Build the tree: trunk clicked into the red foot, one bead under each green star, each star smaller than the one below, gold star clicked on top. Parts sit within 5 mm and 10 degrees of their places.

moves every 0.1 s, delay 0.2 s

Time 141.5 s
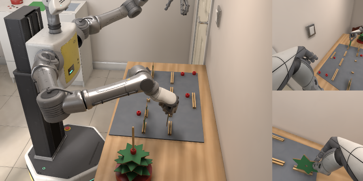C534 R534691498507597523595500469000t517544634i519557635m507549568r489547560e427654461 L555636664472590468426501567104t509510633i525388635m506387635r489387631e492651722

R467471480519523507500t503526488
R466472476520523507500t503526488
R466473473520523506500t503526488
R466474471520522506500t503526488
R466476470521521506500t503526488
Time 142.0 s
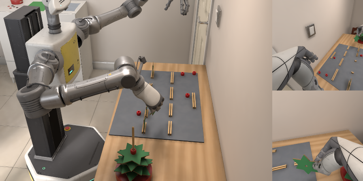C534 R518676488512585551572528437000t517544634i519557635m507549568r489547560e413647458 L554636664472590468426501567104t509510633i525388635m506387635r489387631e492651722

R467477468521521505500t503526488
R468479465522521505500t504526488
R470482464522520505500t504526489
R472485463522520505500t504526489
R475487462523519504500t504526488
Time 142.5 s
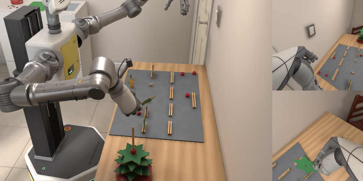C534 R502663471530562573540561432000t517544634i519556635m507549568r489547560e394641458 L554636664472590468426501567104t509510633i525388635m506387635r489387631e492651722

R477490462523518504500t504526488
R479494463523517505500t504525488
R482497463524517506500t504525488
R486500464525517506500t504525488
R490503468524515506500t504525488
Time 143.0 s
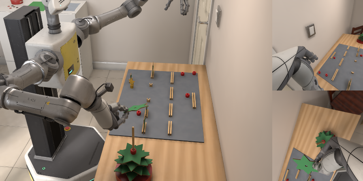C534 R491656451552532579512589456000t518544634i519557635m507549568r489547560e384638459 L554636664472590468426501567104t509510633i525388635m506387635r489387631e492651722

R493506475522513506500t504525488e511510497
R496508484517510504500t504525489
R497509493510506502500t504525489
R498509498505503502500t504525489
Rt504525488
